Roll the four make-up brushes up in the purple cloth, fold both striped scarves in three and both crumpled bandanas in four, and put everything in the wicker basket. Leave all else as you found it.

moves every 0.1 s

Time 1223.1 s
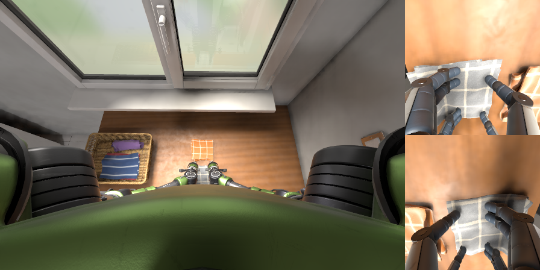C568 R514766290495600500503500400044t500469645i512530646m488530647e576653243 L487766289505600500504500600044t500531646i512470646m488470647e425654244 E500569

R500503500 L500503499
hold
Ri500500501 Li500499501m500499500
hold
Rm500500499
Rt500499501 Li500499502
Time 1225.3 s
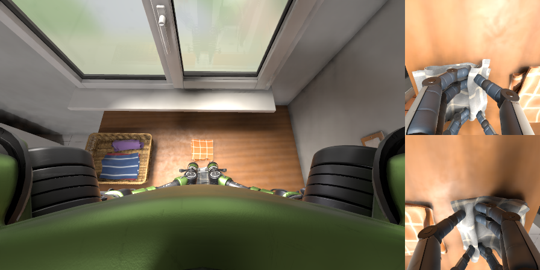C568 R514766290494600500504500400017t500479645i512513647m488512646e575654243 L487766289505600500504500600006t500510645i512485646m488490647e425654244 E500569

R501503499i500495500m500496500 Lt500495500i500504501m500505500
Ri500495500m500496500 L499503499t500500499i500504501m500506500
Ri500494500m500495500 Lt500500499i500505500m500507499
R502502500i500494500m500495500 Li500506500m500508499
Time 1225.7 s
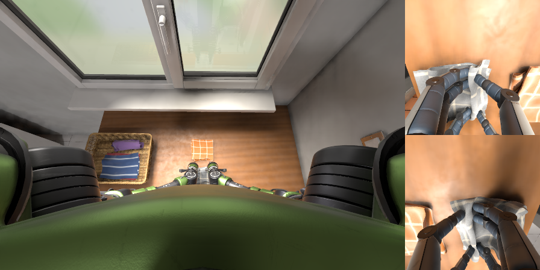C568 R514766290495600500504500400013t500478645i512509647m488507647e575654243 L487766289505600500504500600004t500512646i512489647m488493648e425654245 E500569

Ri500499499m500495500 L499503500t500499500i500505500m500502499
Rm500495500 Lt500499500i500505500
R501503500500500500500i500501500m500495500 L499502501t500499500i500506500
Rt500507498i500493498m500495497 Lt500496498i500503499m500505498
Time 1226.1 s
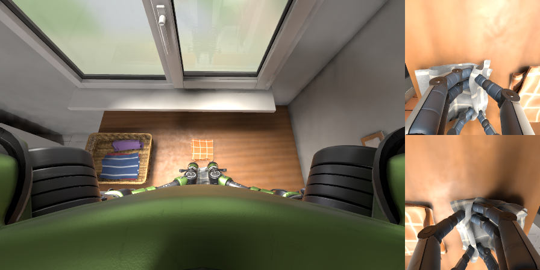C568 R514766290494600500504500400010t500479645i512509646m488502647e576654243 L487766289505600500504500600003t500513646i512492647m488493647e425654244 E500569

Rt500515495i500486495m500490494 L499503500t500487494i500509496m500512495
Rt500521491i500482492m500487491 Lt500480490i500514493m500518492
Rm500488493 Lt500479489i500515492m500519491
hold
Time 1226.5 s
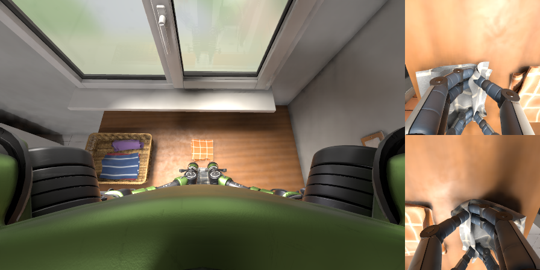C568 R514766290494600500504500400000t500486642i512502645m488502645e575654243 L487766289505600500504500600000t500510644i512494645m488494647e425654244 E500569

R501503500t500514495m500486493
hold
hold
hold
Rm500485492
hold
L500503500
hold
hold
hold
L499502500
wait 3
L499503500
hold
hold
R502499499 L499500500
R502494499 L499496500
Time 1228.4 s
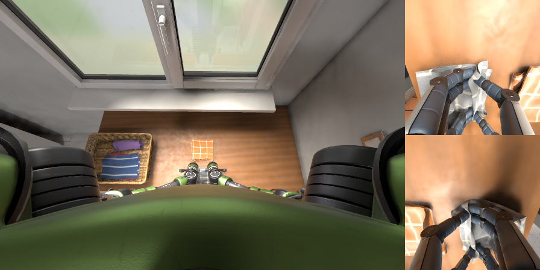C568 R514766290494600500503500400000t500487642i512502645m488502646e575654243 L487766289505600500504500600000t500510644i512494645m488494647e425654244 E500569

R502488499500501500500i500487494 L498490500500500500500
R502482499501501500500t500514494 L498484499501500500500
R501479497503501500500 L498480497502500500500
R501478495504500500500 L499479495504500500500
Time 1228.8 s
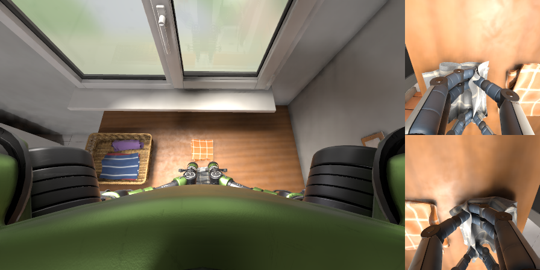C569 R514761289494600501503501400000t500487642i512502645m488502646e579653241 L487761289506600501504499600000t500509644i512495645m488496647e421653243 E500569

R501482494504500500500 L499482494
R501486495m500484492 L499486495503500500500
L499491497
hold
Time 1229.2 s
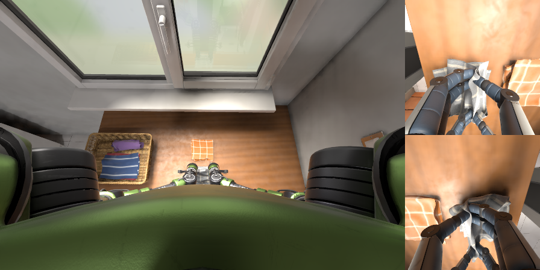C568 R514756288494600505503505400000t500487642i512502645m488502646e584651242 L487756288506600504504495600000t500509644i512495645m488496647e417652243 E500569

R501499499i500486493
hold
hold
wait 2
R501497497501500499500 L499497497
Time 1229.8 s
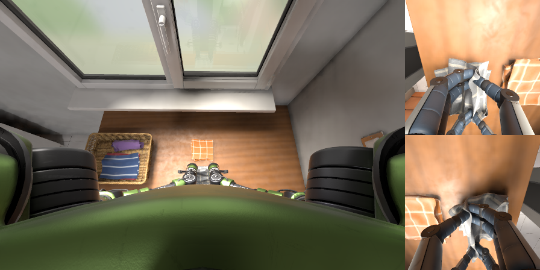C568 R514755288494600505503505400000t500487642i512502646m488502646e584651242 L487755288506600505504495600000t500509644i512495645m488496647e417652243 E500569

R501492495 L499492495501500500500
R501485492502500500500 L499486492
R500480491 L499480491502500500500
R500476490502501500500 L499476490502499500500
